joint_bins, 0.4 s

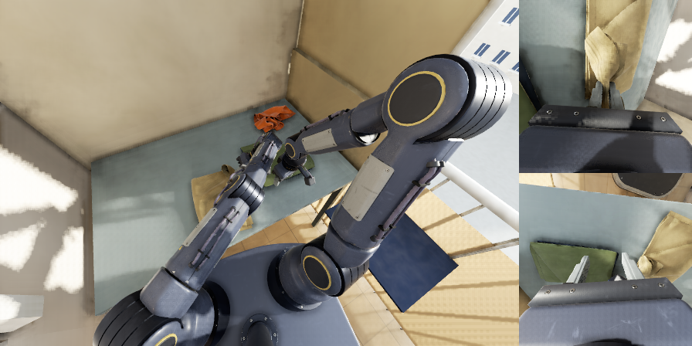R joints -11 18 -16 126 -24 28 -6, 386 -231 932, 17 6 -98, -35 94 0, 60. L joints -47 106 -51 21 4 104 41, 513 -65 838, -5 74 -67, -5 67 74, 11. Torso joints 539. Base. Camera 41 -24 1541, 54 -17 -83, -31 -95 0

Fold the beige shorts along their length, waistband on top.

128 128 128 128 128 128 128 138 129 129 128 126 128 129 128 51 128 128 128 128
